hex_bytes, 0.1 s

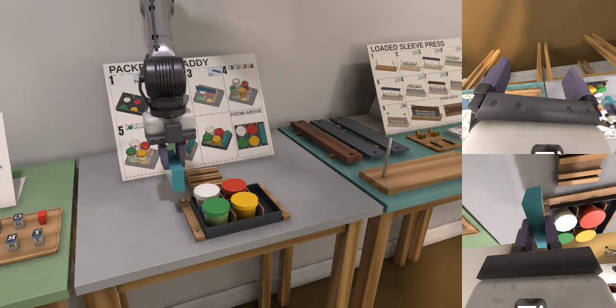R -126 319 655, 0 100 0, 94 0 35, 22. L 437 175 325, 0 100 0, -100 0 -1, 94. Base. Camera 1231, 0 42 91, 100 1 0

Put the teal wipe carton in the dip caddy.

76A946801800800800FE9800800800800800800000800800800
